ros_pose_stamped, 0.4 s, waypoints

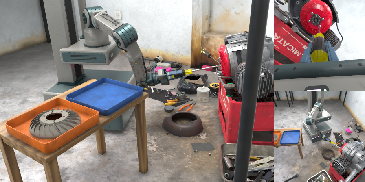R 569 -72 351, 97 13 19, -7 -63 78, 31. Base. Camera 746 -1589 952, -25 87 -42, 97 25 -6
pose: {position: {x: 0.5686, y: -0.0718, z: 0.3509}, orientation: {x: 0.552, y: 0.317, z: 0.713, w: 0.294}}
gripper: {position: 0.0308}
base: {forward: 0.0000, left: 0.0000, turn_left: 0.000}

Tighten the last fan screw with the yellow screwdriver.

pose: {position: {x: 0.5726, y: -0.0735, z: 0.3533}, orientation: {x: 0.552, y: 0.319, z: 0.713, w: 0.291}}
gripper: {position: 0.0211}
